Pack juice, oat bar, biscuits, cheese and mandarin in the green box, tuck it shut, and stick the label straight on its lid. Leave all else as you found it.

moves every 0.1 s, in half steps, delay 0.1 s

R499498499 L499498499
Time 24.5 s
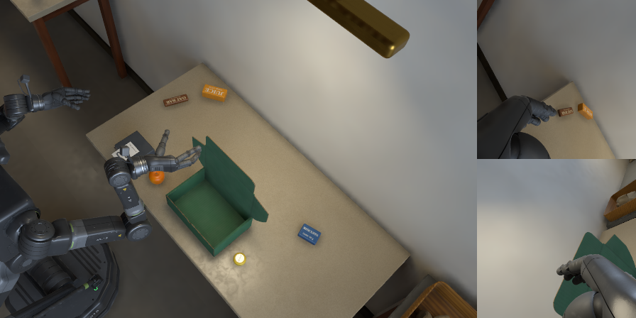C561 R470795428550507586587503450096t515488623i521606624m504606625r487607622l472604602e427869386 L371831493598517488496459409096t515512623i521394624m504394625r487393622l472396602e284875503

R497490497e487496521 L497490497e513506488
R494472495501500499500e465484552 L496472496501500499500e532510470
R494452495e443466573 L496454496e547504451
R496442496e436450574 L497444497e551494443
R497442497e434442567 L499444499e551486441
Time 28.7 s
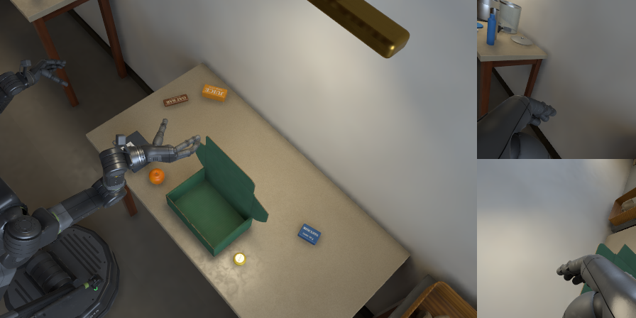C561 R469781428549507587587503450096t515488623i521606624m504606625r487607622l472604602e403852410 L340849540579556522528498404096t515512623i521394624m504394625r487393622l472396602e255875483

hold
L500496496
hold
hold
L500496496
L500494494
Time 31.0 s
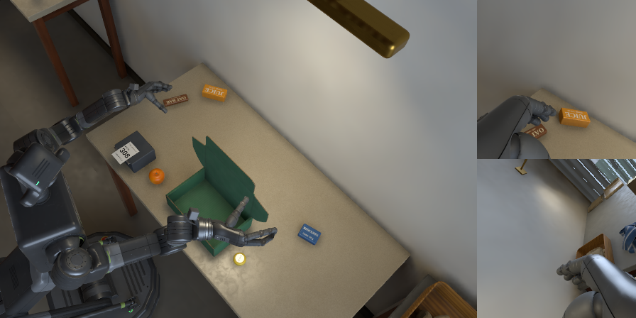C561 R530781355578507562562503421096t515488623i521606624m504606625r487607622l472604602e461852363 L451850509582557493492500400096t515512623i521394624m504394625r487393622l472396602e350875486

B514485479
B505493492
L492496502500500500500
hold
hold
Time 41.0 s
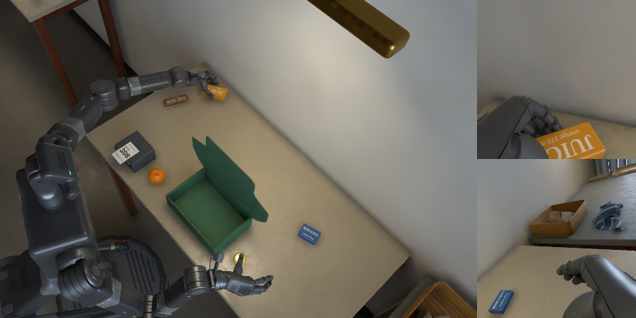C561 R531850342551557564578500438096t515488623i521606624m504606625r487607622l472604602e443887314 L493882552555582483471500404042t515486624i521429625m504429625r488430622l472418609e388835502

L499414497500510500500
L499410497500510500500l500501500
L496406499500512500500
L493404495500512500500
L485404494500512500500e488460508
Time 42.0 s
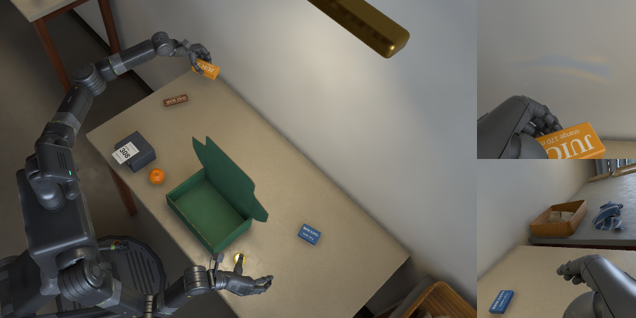C561 R531850342551557564578500438096t515488623i521606624m504606625r487607622l472604602e443887314 L481840548550582473452500412042t515486624i521429625m504429625r488430622l472420609e377820507

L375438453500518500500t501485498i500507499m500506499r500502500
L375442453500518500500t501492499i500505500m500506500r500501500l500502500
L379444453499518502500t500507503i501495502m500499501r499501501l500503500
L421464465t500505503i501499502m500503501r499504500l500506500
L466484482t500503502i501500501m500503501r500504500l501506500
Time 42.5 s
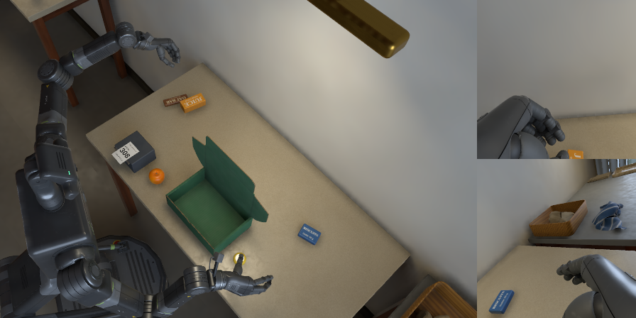C561 R531850342551557564578500438096t515488623i521606624m504606625r487607622l472604602e443887314 L451825537546582467441501420018t515470623i521438624m504436625r488434622l472424609e348816508

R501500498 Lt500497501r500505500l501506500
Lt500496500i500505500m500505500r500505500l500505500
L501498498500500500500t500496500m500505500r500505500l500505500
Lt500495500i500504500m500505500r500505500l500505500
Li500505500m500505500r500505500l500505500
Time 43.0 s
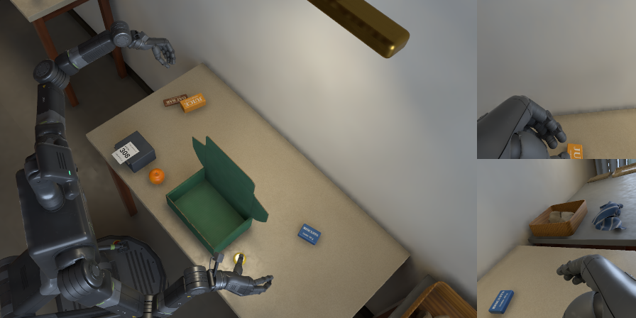C561 R531850342551557564578500438096t515488623i521606624m504606625r487607622l472604602e443887314 L450824536546582466440500420010t515467624i521443625m504443625r487442621l472433609e345816507

Lt500496500i500505500m500505500r500505500l500505500
Lt500495500i500505500m500505500r500505500l500505500
Lt499500500i500499500m500496500r500496500l500503500
L508512497500490504500t500507500i500489500m500489500r501493499l500496500
L517528496500476511500t500513500i499486501m500484501r500487500l500489500
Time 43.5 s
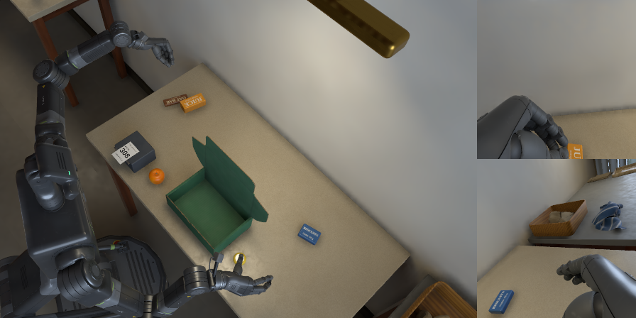C561 R531850342551557564578500438096t515488623i521606624m504606625r487607622l472604602e443887314 L450824536546582466440500420001t515463625i521447625m504446625r487445621l472440609e345816507

L530550495502458518500t500517500i499485500m500483500r500485500l499486500
L538566496502444522500t500518500i500482500m500483500r500483501l500485501
L545576496503436525500t500518500i500480500m500483500r500481500l500482500
L548580497502432527500t500518500i500479500m500481500r500479500l501485499
L550580498502432527500t500516500i500483500m500484500r500482500l501488497
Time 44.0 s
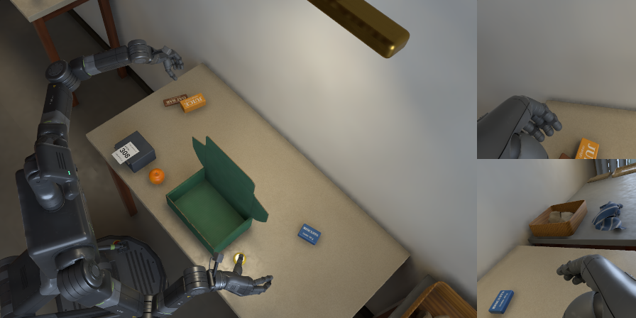C561 R531850342551557564578500438096t515488623i521606624m504606625r487607622l472604602e443887314 L457840536541590485478494403054t515488625i521419626m504419626r488420622l472415610e354818508

L550582498502432527500i500490499
L548582497502432527500e635518478
L546578497502434527500
L539564498501444524500l500499500
L529550496502456518500
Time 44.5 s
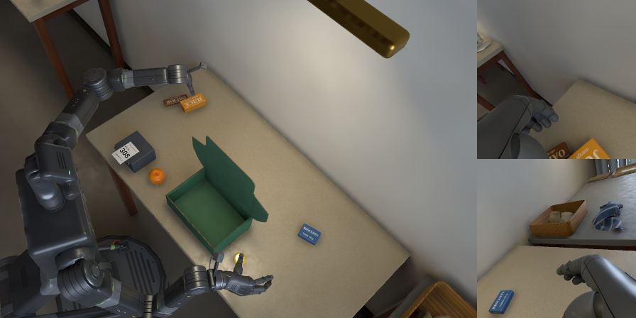C561 R531850342551557564578500438096t515488623i521606624m504606625r487607622l472604602e442887314 L469860537523597505535496406080t515501625i521406625m504406626r488406622l473407607e385823505

R499498497 L516530498502472512500
Ll500499500
hold
Ll500499499
hold
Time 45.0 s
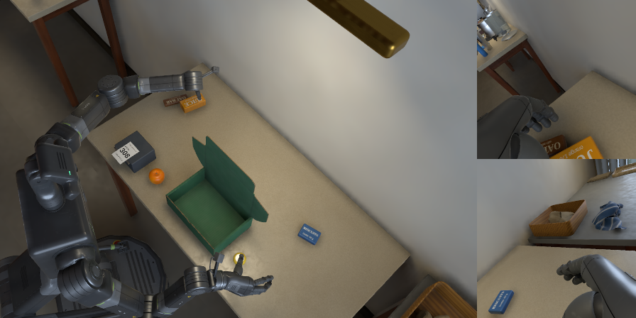C561 R531850342551557564578500438096t515488623i521606624m504606625r487607622l472604602e442887314 L472866537515599509550500413080t515501625i521406625m504406626r488406622l472405607e399825499

L501506498t500497499i500506500m500504499r500504500l500503501
L501524498l500506501
L503542499t500496500i500506500m500505500r500504500l499506501
L502552501t500494500i500506500m500505500r500504500l499503500
L502554501500502500500t500493500i500506500m500505500r500504500l499499499
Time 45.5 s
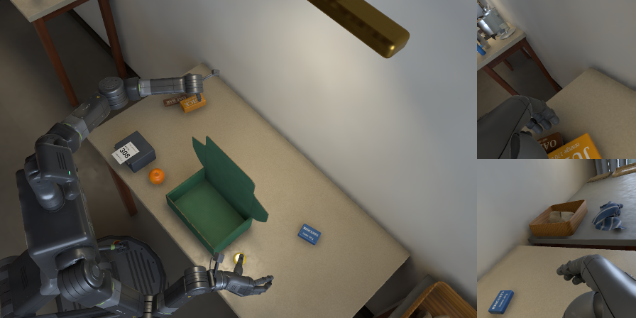C561 R531850342551557564578500438096t515488623i521606624m504606625r487607622l472604602e442887314 L472871538515599509550500413071t515497624i521412625m504411625r488410622l473416611e399827499

L502548501i500506500m500505500r500504500l499497498
L502540501t500495500i500505500m500505500r500505500l499497498
L501532498t500494500i500505500m500505500r500505500l499496498
L499522497i500505500m500505500r500505500l499492498
L498512499t500495500i500505500m500505500r500505500
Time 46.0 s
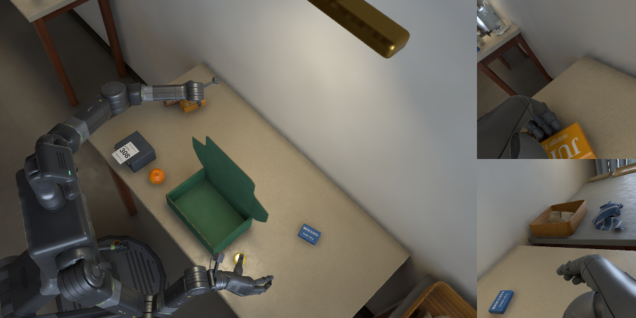C561 R531850342551557564578500438096t515488623i521606624m504606625r487607622l472604602e442887314 L473883538515599508549500413053t515488624i521421625m504419625r488417622l473417611e400833497

L498502499t500496500i500505500m500505500r500505500
Lt500501500i500505500m500505500r500505500e501492503
Lt500501500i500499500m500505500r500505500
Li500499500m500505500r500505500
Li500501500m499500500r500506500
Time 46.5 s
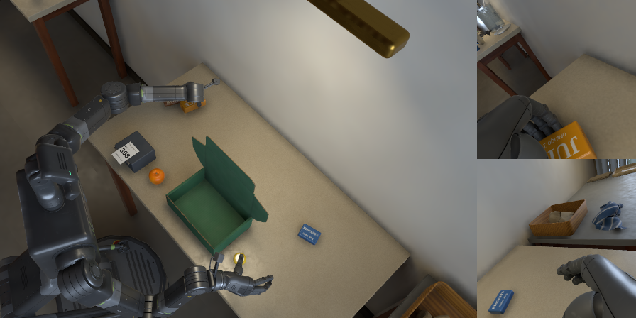C561 R531850342551557564578500438096t515488623i521606624m504606625r487607622l472604602e443887314 L473884538515599508549500413047t515487624i521425625m504426625r488425622l472410609e400832498

Lt500493500i500504500m500501500r500505500
Lt501485499i500508499m500502499r500502499
Lt501481498i500509499m500504499r500503499
Lr500504499
Lt500482497i500511498m500506499r500504499
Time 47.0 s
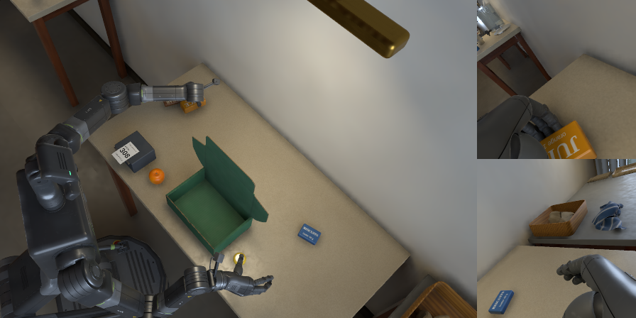C561 R531850342551557564578500438096t515488623i521606624m504606625r487607622l472604602e443887314 L473884538515599508549500413043t516484625i521427626m504426625r488427622l472410609e400832498

hold
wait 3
L499476497500506500500
L498450499500516500500
L498426499500524500500
L496414499500528500500
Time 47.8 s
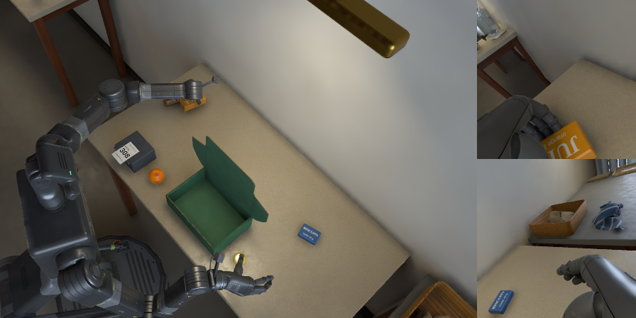C561 R531850342551557564578500438096t515488623i521606624m504606625r487607622l472604602e443887314 L473878538515599507543500410042t516484625i521427625m504427625r487428622l472410609e398831499

L497408497500530500500
L493406495500534500500
L477408482500538500500e446464524
L455412467500544500500e424466528
L426428447500546500500e396472530
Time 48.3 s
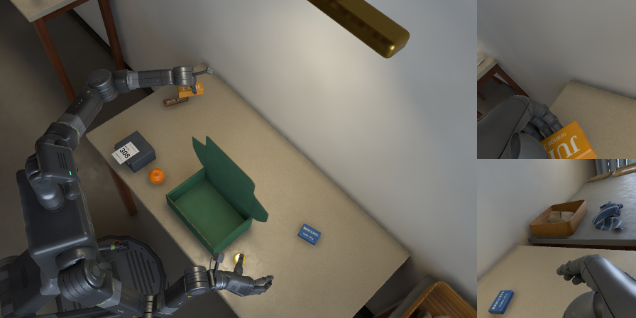C561 R531850342551557564578500438096t515488623i521606624m504606625r487607622l472604602e443887314 L470857536517599503515500401042t516484625i521427625m504427625r487428622l472410609e389823504

L403450430500546500500
L389468416498544499500
L387474411498544499500
L396478399497544501500
L408482389499544502500
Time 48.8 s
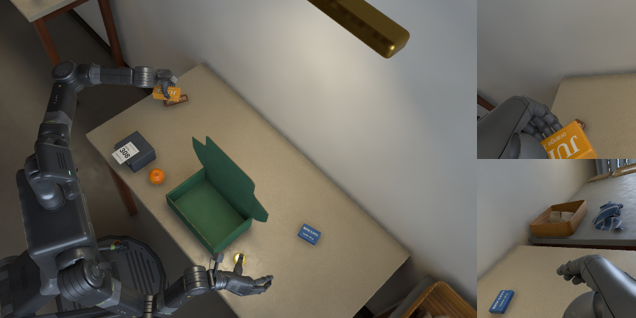C561 R531850342551557564578500438096t515488623i521606624m504606625r487607622l472604602e443887314 L446847518517598497478501403042t516484625i521427625m504427625r487428622l472410609e359819509

L438488373499542502500t499482497
L468496363499538502500
L504504358497530501500
L532510362497524501500e590508512
L558514368497518501500e634508508
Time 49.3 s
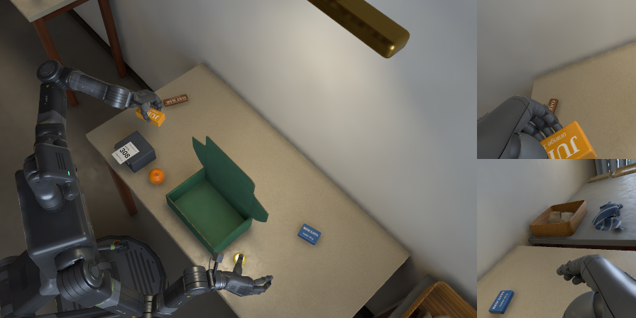C561 R531850342551557564578500438096t515488623i521606624m504606625r487607622l472604602e443887314 L436846486515598492449501414042t515484625i521427625m504427625r487428622l472410609e348817508

L572516371497514501500
L579516374497512501500
L579518376500510500500e666510466
L580516377500510500500e656478452
L578516378500510500500e641456441
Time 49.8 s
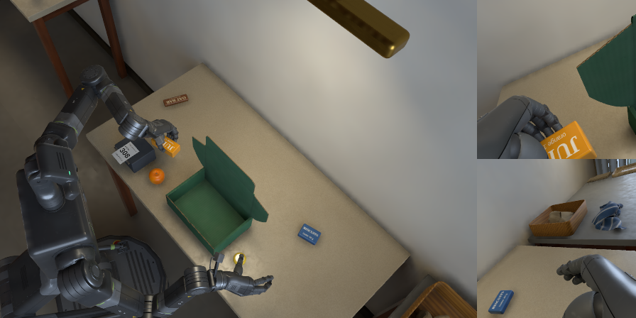C561 R531850342551557564578500438096t515488623i521606624m504606625r487607622l472604602e443887314 L454851456513599490439500420042t515484625i521427625m504427625r487428622l472410609e384820505

L576514382500510500500e625450433
L577516380500510500500e621472421
L577516380499510497500e612492411
L575518381499510497500e601508406
L575516381498512499500e591508398
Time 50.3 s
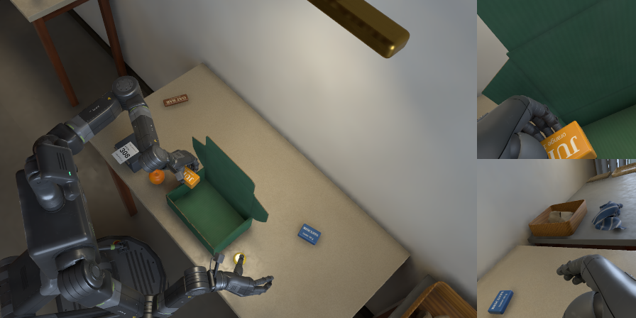C561 R531850342551557564578501438096t515488623i521606624m504606625r487607622l472604602e443887314 L474855426513599489433500426042t515484625i521427625m504427625r487428622l472410609e417812488

L575518381500512500500e580510394
L576516382500510500500e571508390
L576518384499510497500e561510389
L564538403499508497500e544522404
L547562428498506499500e529536426
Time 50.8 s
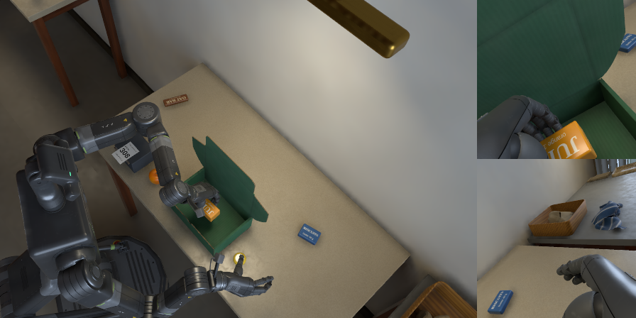C561 R531850341551557564578501438096t515488623i521606624m504606625r487607622l472604602e443887314 L493861397511599488427500432042t515484625i521427625m504427625r487428622l472410609e436814461

L524584460498504499500e513548456
L508592486e504562480
L499578502e496558494
L497560503
L497530503
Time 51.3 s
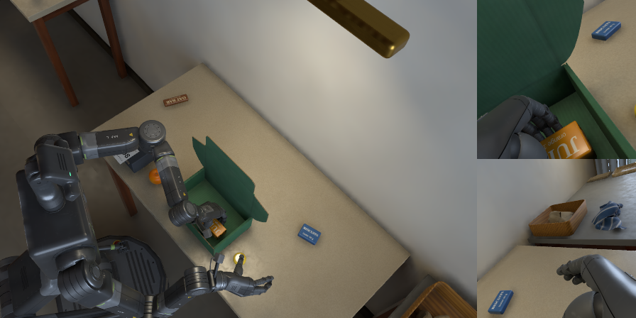C561 R531850342551557564578501438096t515488623i521606624m504606625r487607622l472604602e443887314 L498880389511599487425500434042t515484625i521427625m504427625r487428622l472410609e440826450

L497510501
Li499510498r501502500
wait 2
L497500501t499489498i500506499m500503499r500502500
Lt500498500i500501500m500501500r500501500
Lt500501500i500499500m500499500r500499500l500499500
Lt500501500i500498500m500498500r500498500l500498499
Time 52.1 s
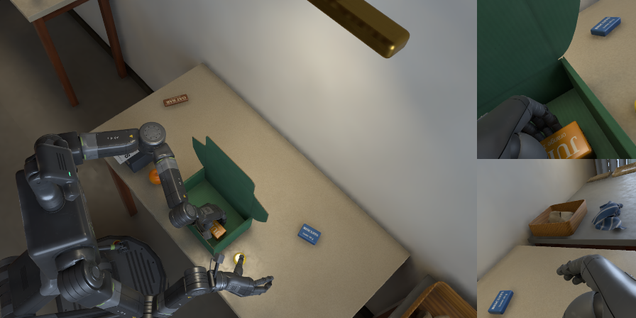C561 R531850341551557564578501438096t515488623i521606624m504606625r487607622l472604602e442887314 L498883389511598487425500434044t515486625i521426626m504427625r488427622l472410609e439829450

L497500501t500501500i500498500m500498500r500497500l500497499
Lt500502500i500498500m500497500r500497500l500496499
Lt500506500i500492500m500491500r500490500l500493497
Lt500507500i500490500m500490500r500489500l500493497
Lt500504500l500495498
Lt500501500l499498499
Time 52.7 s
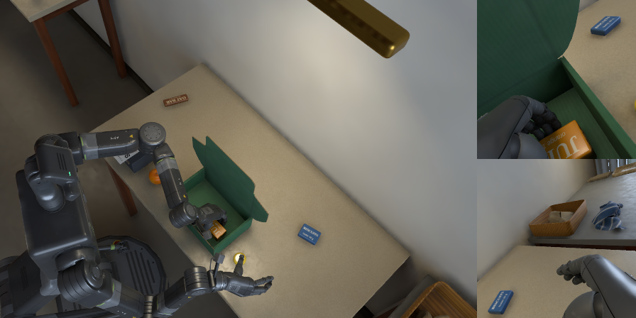C561 R531850341551557564578501438096t515488623i521606624m504606625r487607622l472604602e442887314 L498883389511598487425500434058t515492625i521418626m503418626r488417622l473406607e439829450

L497486503t500499500l500501501
L493462508501498498500l500502501
L484436524501492498500l500503501
L466420549498484495500l500503501e489462545
L454420568498480493500l500503501e480460561
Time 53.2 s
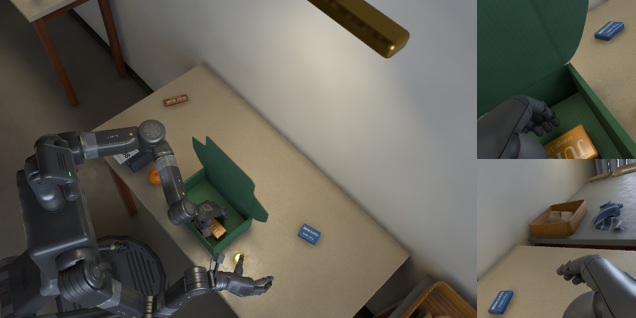C561 R531850341551557565578501438096t515488623i521606624m504606625r487607622l472604602e442887314 L497877391512598487426500432062t515492625i521415626m503415625r488414622l472406607e439826452

L454432568499482491500l500504501
L465452551500486496500l500504501
L482476525499492497500l500503501
L493490508
hold
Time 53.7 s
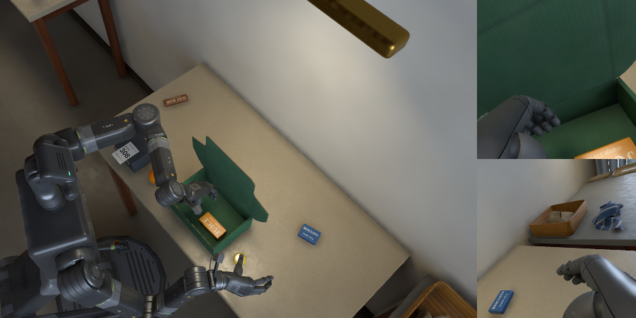C561 R531850342551557565578501438096t515488623i521606624m504606625r487607622l472604602e442887314 L489863404519597488436503423062t515492625i521415626m503415625r488414622l472411609e435820464

Ll500501500
hold
hold
L497500501
L497502503
hold
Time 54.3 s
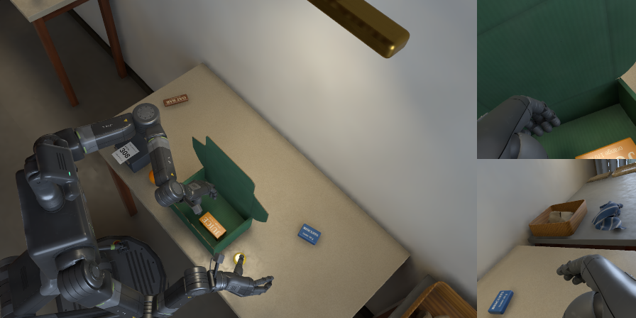C561 R531850341551557564578501438096t515488623i521606624m504606625r487607622l472604602e442887314 L489863404519597488436503423062t515492625i521415626m503415625r488414622l472412609e435820464

hold
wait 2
Lt500503500i499495500m501509497r500504499
Lt500510500i497488500m501529483r500520492l502513501
Lt500517499i496486500m502538465r501542472l505537492
Lt500517498i496488499m502528459r502539454l507549466
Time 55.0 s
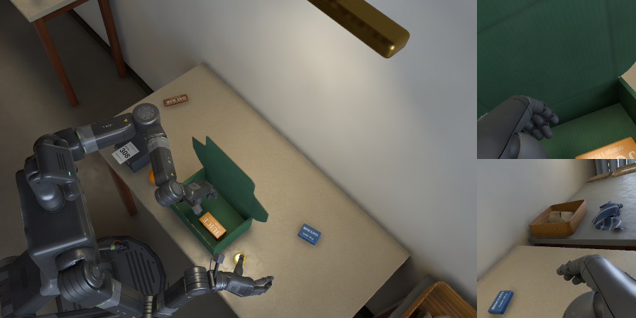C561 R531850341551557564578501438096t515488623i521606624m504606625r487607622l472604602e442887314 L489864404519597488436503423062t515498625i519406626m504436615r488428617l473420610e435820464

Li497491498m502513470r502523455l504533453
Lr500505473l501511463
Lm500502493r501500491l499498483
Lm500500495r500500497l500498495
Lm500500497l500499497
